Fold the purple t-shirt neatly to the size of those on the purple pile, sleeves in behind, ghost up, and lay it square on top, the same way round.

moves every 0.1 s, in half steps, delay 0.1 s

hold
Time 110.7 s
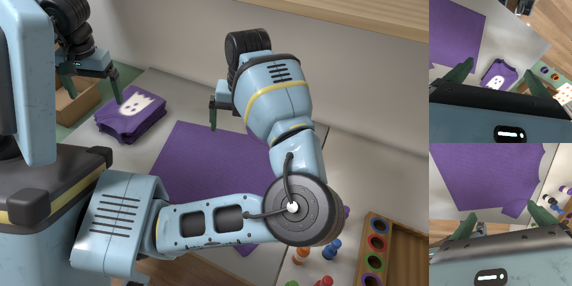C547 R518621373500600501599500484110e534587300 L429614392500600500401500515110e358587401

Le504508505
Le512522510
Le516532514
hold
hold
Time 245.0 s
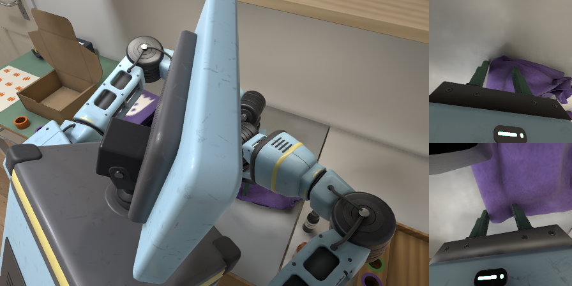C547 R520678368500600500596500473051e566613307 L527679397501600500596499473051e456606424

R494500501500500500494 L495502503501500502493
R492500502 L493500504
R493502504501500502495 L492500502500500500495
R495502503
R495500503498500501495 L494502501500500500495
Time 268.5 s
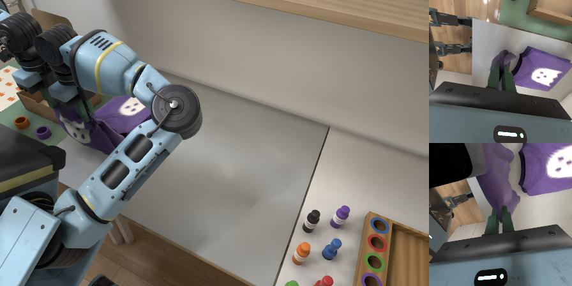C547 R418634396499600501547500588008e484597360 L390634409499600501547500588007e316577427

R504506518501504502500 L506508522501504502500
R505506520502504504500 L510506524502504504500
R507506523 L511506528502504504500
R511506526504502503500 L512506530504504503500
R511504528504504503500 L511504532504504503500
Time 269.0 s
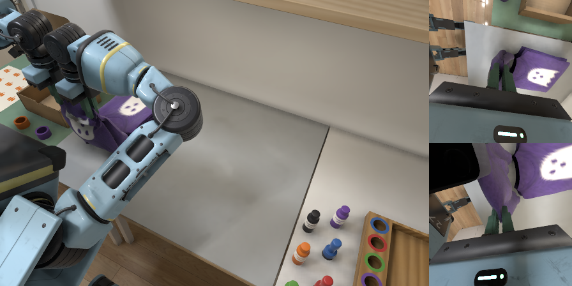C547 R419635401497600502550500586008e484599361 L392636415496600502551500586007e319580430

R512502530502504504500 L514502533
R514502533502502504500 L517502534502502504500
R518504536504502503500 L518502538502502504500
R519502535504502503500 L520502537504502503500
R519500535504502503500e502502499 L520502537504502503500
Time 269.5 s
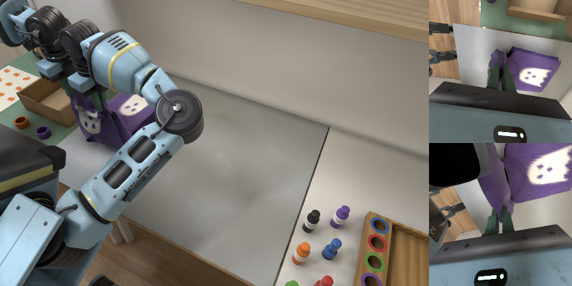C547 R423636410494600504553500585008e485602362 L397636425493600504553500585007e323582431

R519500535502502504500e502502499 L520500537504502503500
R519498535502500504500 L520500537502500504500
R519498533504500503500 L519498535504500503500
R518498531504500503500 L520498532504500503500
R517498530502500504500 L519498529504500503500
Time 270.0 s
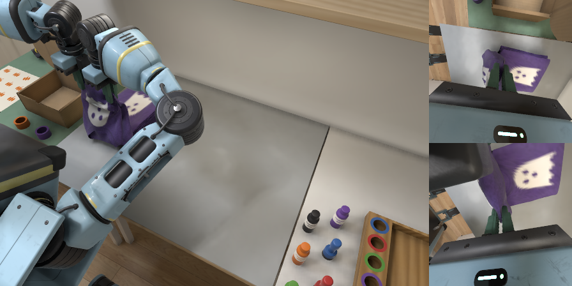C547 R428636419491599506554500584008e485603363 L402636434491599506554500584007e330584431

R516500528502500504500 L517500525502500504500
R514500524504500503500 L513498522
R509498513 L507498514503500501500
L503500505
L500500500
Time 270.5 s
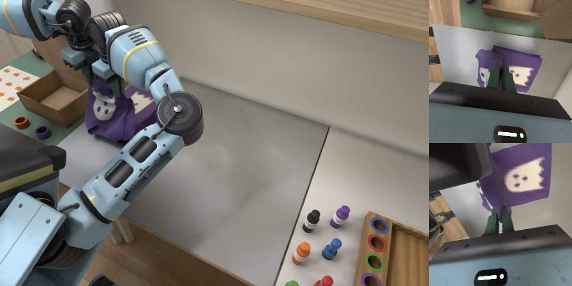C547 R432636425488599508554500584008e485605364 L406636440489599508554500584007e335585431

hold
hold
hold
R503504505 L503504505
R505508511501500502500 L507508510501500502500
R507512514502500504500 L510512515502500504500
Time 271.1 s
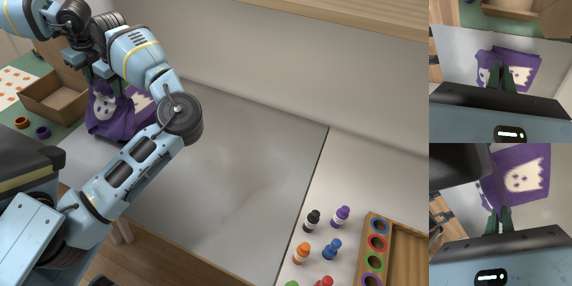C547 R432636425488599508554500584008e485605364 L406637440489599508554499584007e335585431

R511514517 L511514517502500504500
R511516519502500504500 L511516519502500504500
R511518519 L511518519
R512518521504500503500 L512520521504500503500
R513520522504500503500e503510501 L513520522
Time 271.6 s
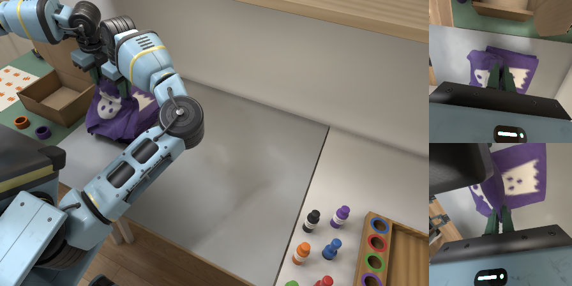C547 R435640430486599509555500584008e485608365 L409641445486599509555500584007e340588431

R515522522504500503500e503508501 L514520524502500504500
R513524522502500504500 L516522523502500504500
R514524524502498504500 L516524523
R516524523 L516526523503498501500
R516524523503500501500 L514526524503498501500
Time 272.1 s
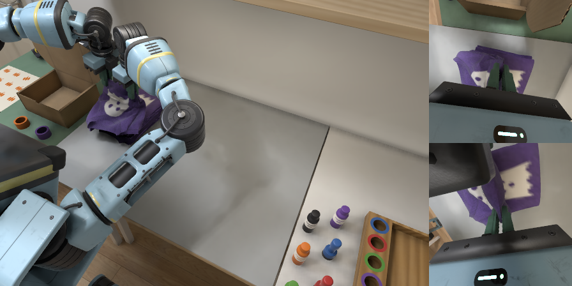C547 R439646436483598511554500584008e486612366 L413647452483598511555500584007e346592431

R516526523 L515526522504500503500
R516526523501500502500 L515526522
R515526522501500502500 L515526522
R514526520 L515524522
R514524520503500501500 L514524520
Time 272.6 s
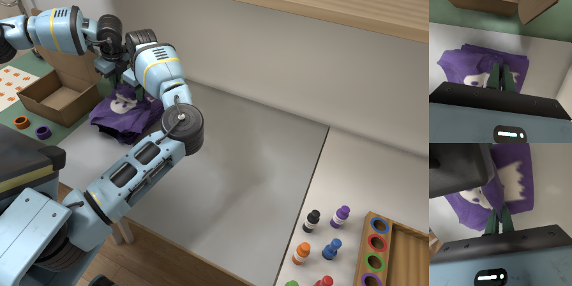C547 R443653442481598512555500584008e485616368 L417654457481597512555500584007e352598431

R513522518 L513524518
R512522516 L513522518
R510520515 L512520516
R512520514 L511518513
R511518513 L508518512
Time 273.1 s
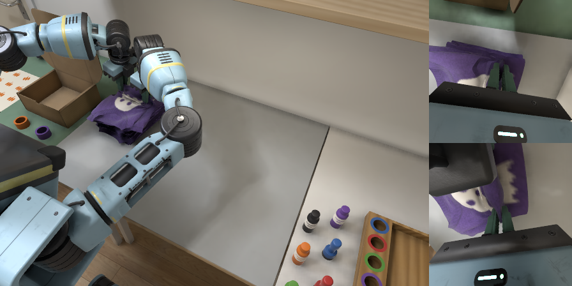C547 R446659447481597512555500584009e484620369 L421660462481597512555500584008e358603430

R510518511 L508514512
R508514507501500497500 L505510506
hold
hold
L502502504
hold
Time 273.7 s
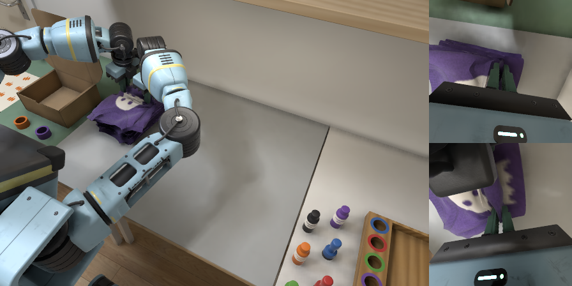C547 R447660448481597512554500584009e483621370 L422662463482597513555500584008e360606429

hold
R502502504499502498500 L500496504500502500500
R499496503499504498500e496488502 L499488507500504500500
R497490504502506499500 L498484510500506500500
R495486503502508499500 L497484508500506500500
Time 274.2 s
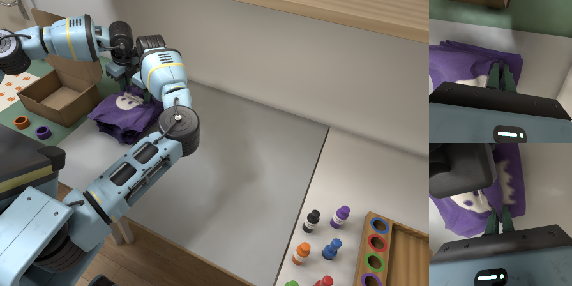C547 R447660448481597512556501583009e482620370 L422660464482597513556500583008e360605429

R495484503502506499500 L497482508500506500500
R495484503500506500500 L499484507500506500500
R496488502500506500500 L501488506500506500500
R498492501500506500500 L503492505501506502500
R501496502 L503494505
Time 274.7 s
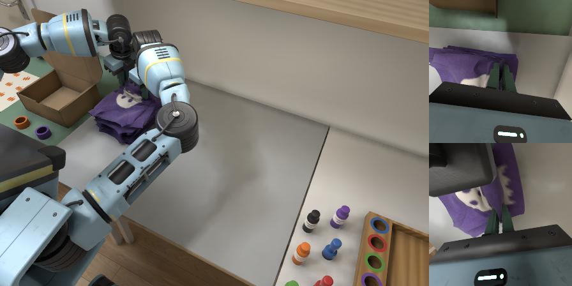C547 R446656449482597514561500580008e482618371 L421656466482598513561500580007e360604429

R501500502500502500500 L504500505500502500500
R504504503500502500500 L504506505
R505508502 L505510502
R507512501 L507512501
R507514501 L507512501
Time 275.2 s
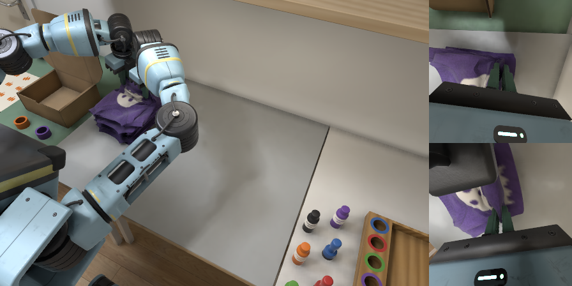C547 R447656449483597514562500578008e482618371 L422657467482597514562500578007e361605428

R508514503 L507512501
R507512501500498500500 L504512500
R504508500 L502508499
L502504499
hold
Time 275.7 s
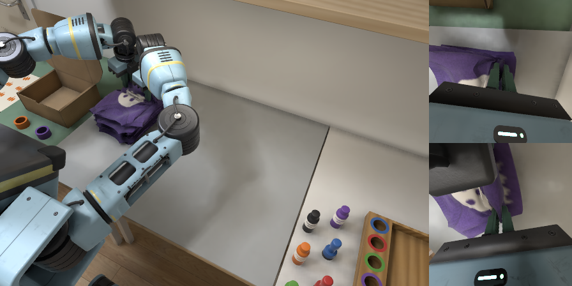C547 R448659450482597514562500579008e482619370 L423660467482597514562500578007e363607428

hold
L500500500500498500500
hold
R503502501500500500510 L501500502500500500510
R504502503500500500508 L503500505500500500508
R505502506500500500512 L505500506502500499511
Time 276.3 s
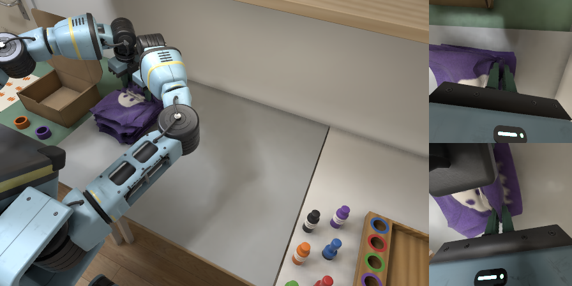C547 R448659450482597514562500579015e482619370 L424660467482597514562500579016e363607428

R504502509502500499500 L506500508504502498500
R504500509503502496514 L505500511504502498516
R505498511505502496500 L506500513505502496500
R506496513505502496511 L508498512505502496511
R508496512506502495500 L505496511505500496500
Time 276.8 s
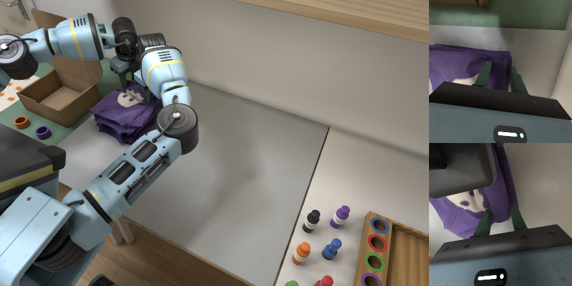C547 R450659452484597516562497578039e482619371 L425660469484597516562497578038e364608427

R507494510507502496508 L506494508506500495508
R506492508505500497500 L506490508506502495500
R505486506505500496505 L505486506505502497505
R504480505506502495500 L504482505505502497500
R501484502 L504482503505502496500
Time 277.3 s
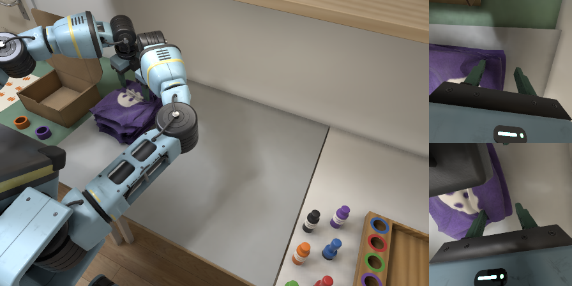C547 R452657454488597521563491577063e481618371 L427657472488597521563491577063e364606427

R500492500
hold
hold
hold
hold
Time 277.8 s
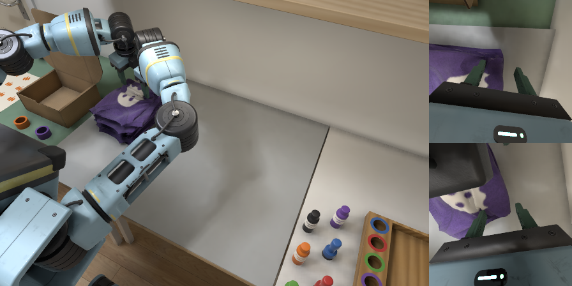C547 R452655455490597523563488577063e482617371 L427655472490597523563488576063e362605427

R500490500502500499503e501488497 L499490498501500502503
R501480497 L498480496
R500472496 L499472494502498499500
R498472492500498500500 L497470490
R495466489 L494466487502498499500
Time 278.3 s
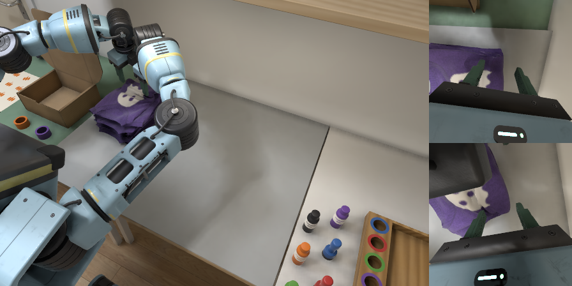C547 R452650454490597524563488577066e482615370 L427651471490597524563487577066e362603427

R493466486502498499500 L490468485500498500500
R491468482499496498500 L488468479499496498500
R487470478 L485472474
R482474473497496499500 L482474469496496497500
R482476469496496497500 L478476464495496498500
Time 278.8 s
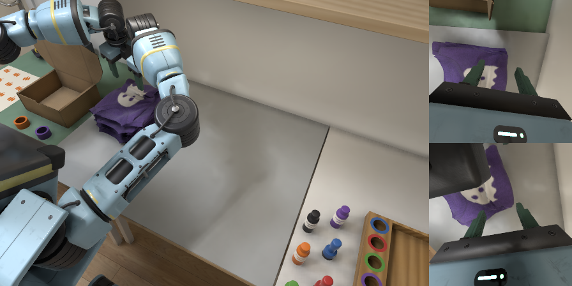C547 R449642449490597523561487578066e482610368 L424642466491597524561487578066e357596427

R481480465496494495500e504482489 L476478460495496498500
R476484460496494495500e504480489 L473484458494494496500e459470502
R473488458494496496500e504484489 L471490454494494496500e455472504
R473490458494496496500 L470490452494494496500
R473496460491494495500 L471496454491496495500
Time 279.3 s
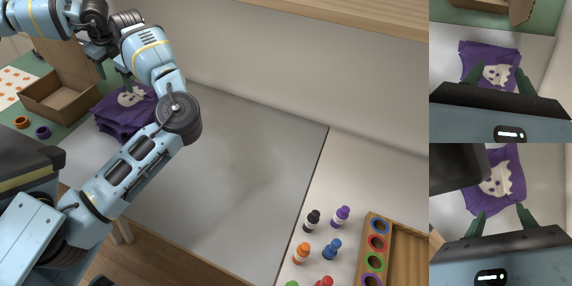C547 R443637439493598519557488581066e484606365 L417638454493598519557488582066e347588428

R477498462494494496500 L473498458491496495500
R479500466494496496500 L475500463494496496500
R481500469494498496500 L480500468495496498500
R487500482 L488500479
L495500494497498499500
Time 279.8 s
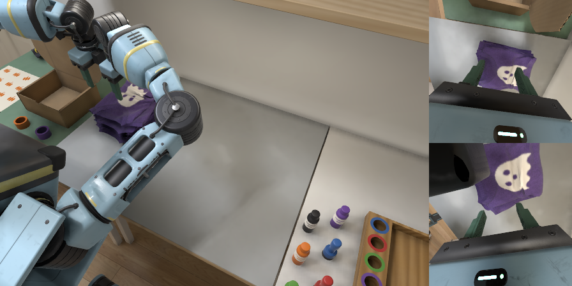C547 R437637430496599513553491584066e484604364 L410637444495599513553491584066e336585430

hold
hold
hold
hold
R504506507498498501500 L505506506
R508512516 L512512512498500501503
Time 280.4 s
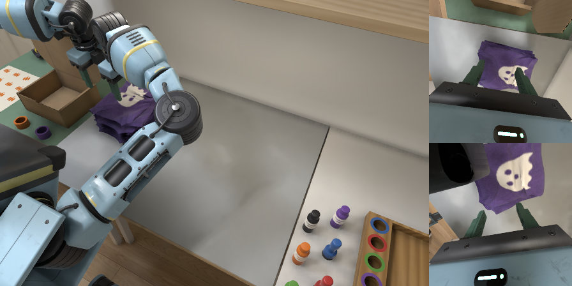C547 R437637430496599513553491584066e484604364 L410637444496599513553492585066e336585431

R513516522496500502500 L515518517
R515518526496500502503 L517518521496500502500
R514520529496500502500 L520520523496500502500
R516522532496500502500e488508512 L521522525497500504504
R519524533496500502500e486508516 L521522525497500504500
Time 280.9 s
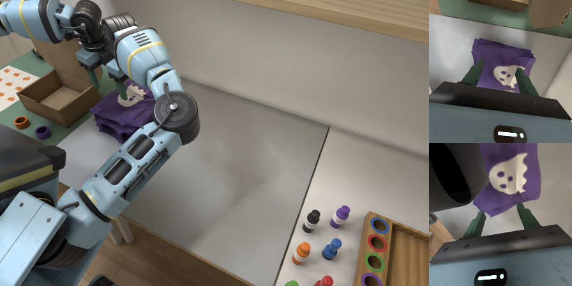C547 R440641435494599510553495585069e482607367 L414642449494599510553494585069e341589431

R517522534497498504500e486512516 L520522523496500502500
R515522531497500504500 L520520523496498502500
R513518527496500502500 L520520522496498502500
R513514522 L518516518498500501500
R511514519498500501500 L512514514498500501503
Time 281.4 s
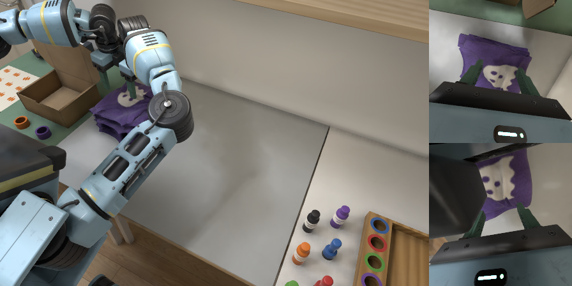C547 R444647444491599506552499585069e478610372 L420647455492599506552499585073e350596431

R505508511 L506506508
R502502504
hold
hold
hold
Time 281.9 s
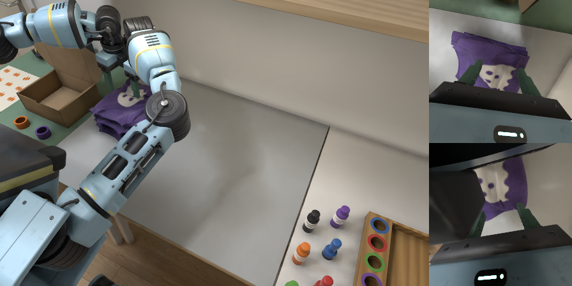C547 R446648446491599505552500585069e476612373 L421649457491599505552500585076e353598430

hold
hold
R500508500 L500508500
R500516500 L500518500
R500524500 L500526500
R500528500 L500528500
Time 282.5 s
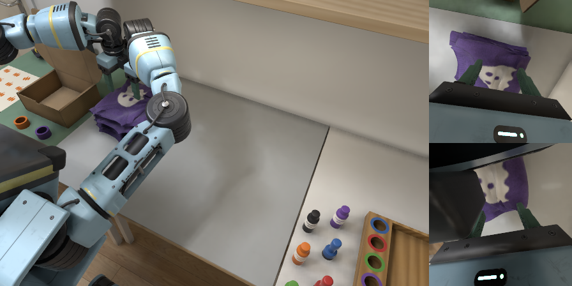C547 R446651447491599506552500585069e477612373 L421652457491599505552500585076e353599431

R500530500 L500530500
R500528500 L500530500
R500526500 L500528500
R500522500 L500520500
L500512500500500500497
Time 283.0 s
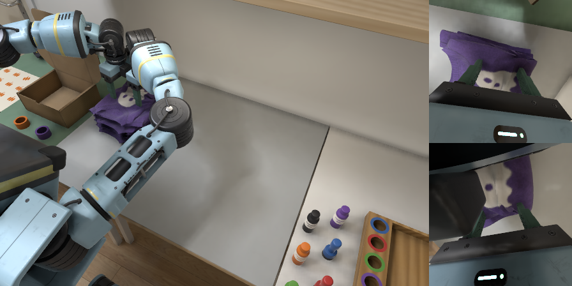C547 R446658447491599506553500585069e478616373 L421659457491599506552500585076e352602432

hold
hold
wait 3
R500504500502500499500 L500504500500500500503
R500508500504500498500 L500508500502500499500
R500512500504500498500 L500510500
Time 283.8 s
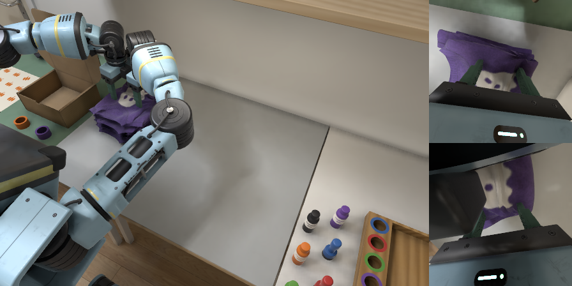C547 R446659447491599506553499585069e479617373 L421660457491599506552500585075e352602433

R500510500504500498500e506498495 L500508500502500499497
R500506500
hold
hold
hold
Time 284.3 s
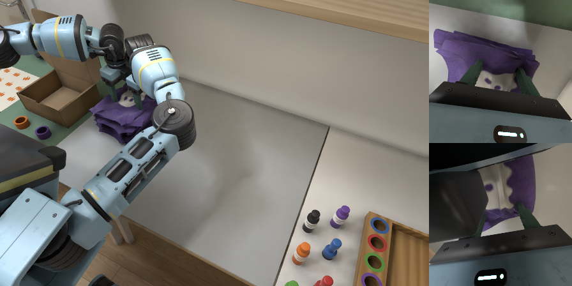C547 R446661447493599508553497585069e480617372 L421662457492599507552498585073e352603433

hold
L500502500500500500503
hold
hold
L500500500500500500497
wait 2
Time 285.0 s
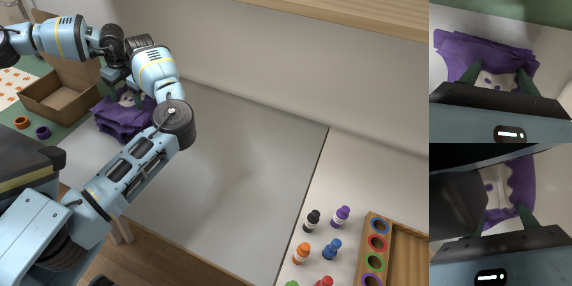C547 R446661447493599508553497585069e480617372 L421662457492599507552498585073e352603433

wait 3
L500500500500500500503
hold
R500500500500500500504
hold
R500502500500500500505 L501502502500500500504
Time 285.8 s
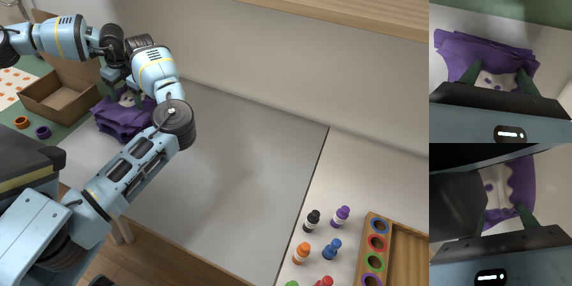C547 R446661447493599508553497585072e480617372 L421662457492599507552498585076e351603433

hold
R502502499
hold
hold
hold
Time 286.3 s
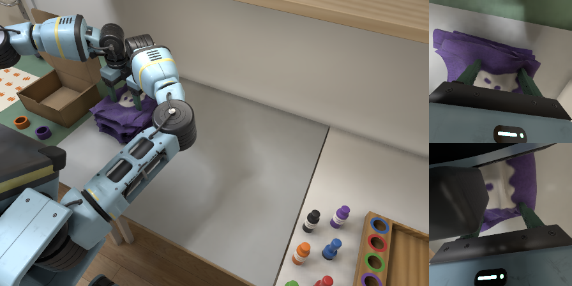C547 R446661446493599508553497585077e480617372 L422662457492599507552498585080e352603433

hold
hold
hold
hold
hold
hold
hold
hold
hold
hold
hold
hold
hold
R500500500
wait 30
R500500500500500500504 L500500500500500500504
hold
R500500500500500500506 L498500501500500500504
R501502497 L499502503
R501502497500500500506 L501502502500500500505
R502502499
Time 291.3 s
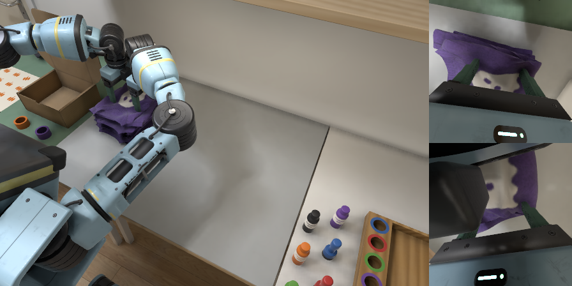C547 R446661446493599509553497585087e480617372 L421662457492599507552498585088e351603433

hold
hold
R500500500500500500505 L501500502500500500504
R502502499
R501502497500500500505 L500502500500500500504
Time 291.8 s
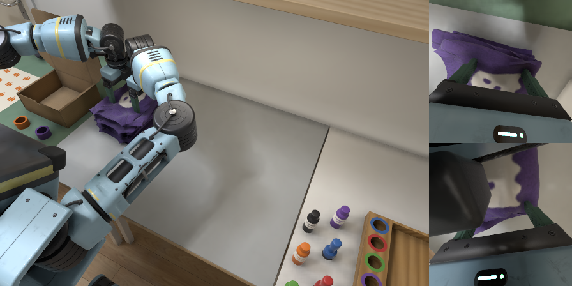C547 R446661446493599509553497585098e480618372 L422662457492599507552498585097e352603433

L500502500
R500500500500500500504 L499502503500500500503
R502502499
R502502499500500500503
hold
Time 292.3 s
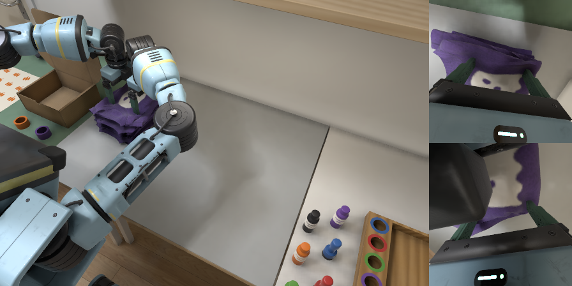C547 R446662446493599509553497585110e481618371 L422662458492599507552499585103e352603433

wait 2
L500500500500500500503
hold
L500500500500500500497
L500500500500500500490
hold
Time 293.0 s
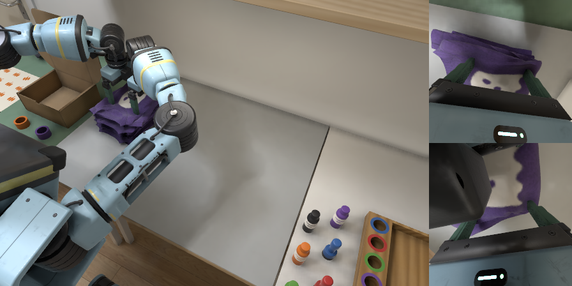C547 R447662446493599509553497585110e481618371 L421662458492599507552499585104e352603433

L500500500500500500509
hold
hold
R499494498 L501494502
R499484498 L500484500
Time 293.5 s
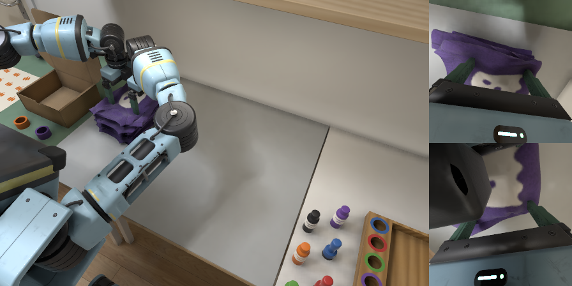C547 R447662446493599509553497585110e481618371 L421662458492599507552499585105e352603433

R500470500 L500470500
R500460500 L500460500
R500462500499500498500 L502462499
R499472498 L499470498
R501474497497500499500 L498474496
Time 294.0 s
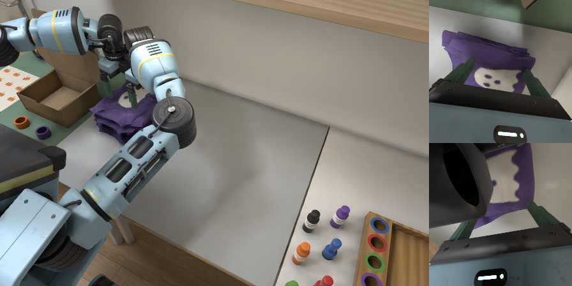C547 R446654445493599508553496585110e480614372 L422655458492599507552498585105e352600432

R500470496497500499500 L496472495
R497468490497500499500 L495470494
R495468485497500499500e496476497 L493468490497500499503
R495472480496500497500 L491472487
R492476479496500497500 L489474483
